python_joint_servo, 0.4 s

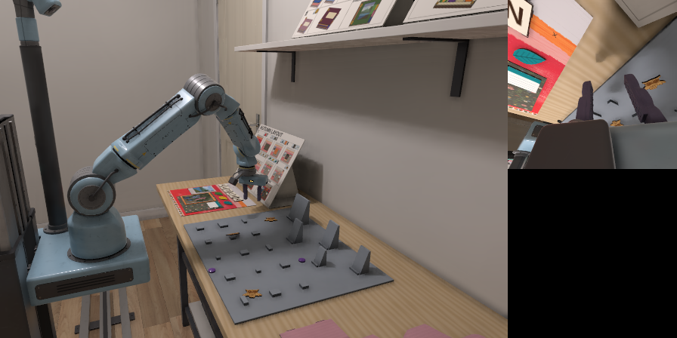R joints 1 48 30 95 -46 53 -19, 580 177 62, 0 0 -100, 75 -66 0, 42. Torso joints 499. Base. Camera 114 -1023 541, 37 89 -28, 93 -38 0
arm.servo_j([0.012, 0.838, 0.530, 1.664, -0.805, 0.928, -0.323])
arm.gripper.move(0.042)
torso.move(0.499)
base.move(0.000, 0.000, 0.000)

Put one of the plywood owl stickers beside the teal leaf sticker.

arm.servo_j([0.009, 0.828, 0.401, 1.626, -0.674, 0.914, 0.053])
